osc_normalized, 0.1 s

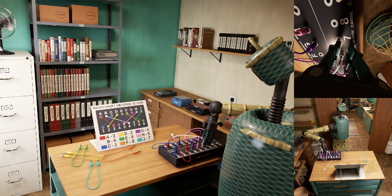R 511 -440 916, 10 11 -99, -70 71 1, 24. Camera -149 907 1575, 64 -72 -26, -74 -67 5

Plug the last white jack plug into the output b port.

[-0.006, -0.005, 0.002, -0.010, 0.009, 0.000, 0.58]
